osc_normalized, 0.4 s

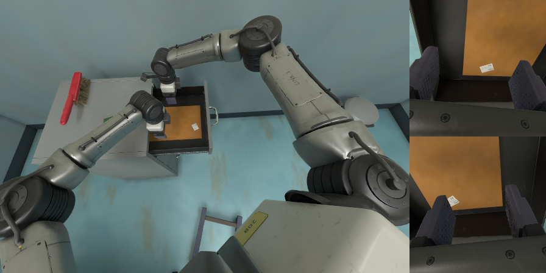R 621 -207 779, -4 6 -100, 78 -62 -7, 61. L 519 -82 788, 7 -6 -100, 75 -66 9, 85. Base. Camera 202 -37 1346, 27 -24 -93, -67 -74 0

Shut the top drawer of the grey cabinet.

[-0.433, -0.327, 0.054, 0.044, -0.092, 0.000, 0.37, -0.142, 0.307, 0.246, 0.031, 0.018, -0.266, -1.00, 0.000, 0.000, 0.000]
